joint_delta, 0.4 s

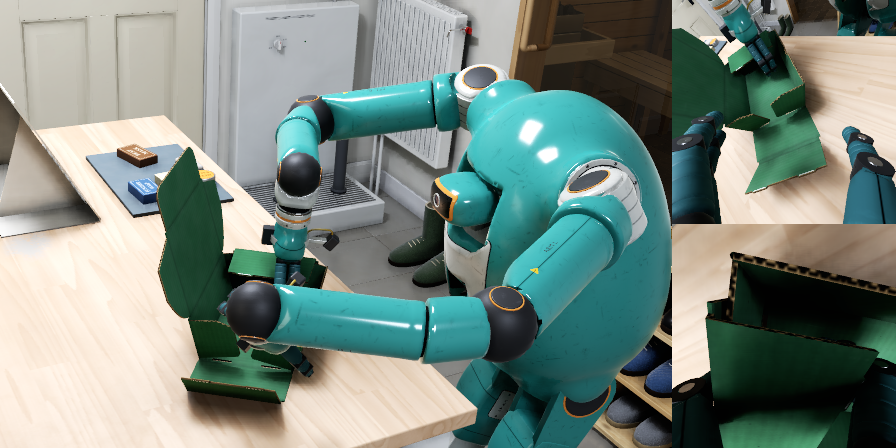R joints 80 35 -65 101 73 -97 -4, 438 -48 21, 8 -5 -100, 13 99 -4, 70, tips 0 -44 144, 12 42 145, -12 43 145. L joints 71 60 -50 62 129 -93 -34, 515 228 123, -22 -73 -64, -67 59 -45, 126, tips 0 75 145, 12 -74 146, -12 -74 147. Torso joints 478. Base. Camera 761 1395 900, -25 -86 -44, -97 24 7

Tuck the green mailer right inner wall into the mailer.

R501489483491488495502485t500509500i500509503m500500500 L532435465387500464609500i500500500m500500500 T499 B500500500
